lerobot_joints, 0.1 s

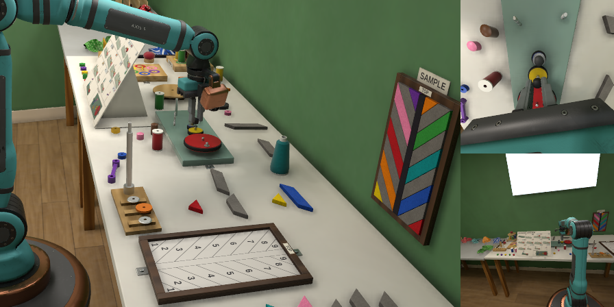R joints 13 -2 108 0 74 80, 611 -128 87, 0 0 -100, 100 -6 0, 17. Base. Camera -290 -1436 690, 57 71 -41, 80 -59 8
{"j1.pos": 13.1, "j2.pos": -2.2, "j3.pos": 107.8, "j4.pos": 0.0, "j5.pos": 74.2, "j6.pos": 80.1, "grip.pos": 15, "forward.pos": 0.0, "left.pos": 0.0, "turn_left.pos": 0.0}

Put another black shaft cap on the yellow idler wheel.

{"j1.pos": 13.2, "j2.pos": -2.1, "j3.pos": 107.9, "j4.pos": 0.1, "j5.pos": 74.0, "j6.pos": 80.0, "grip.pos": 0, "forward.pos": 0.1, "left.pos": 0.0, "turn_left.pos": 0.0}
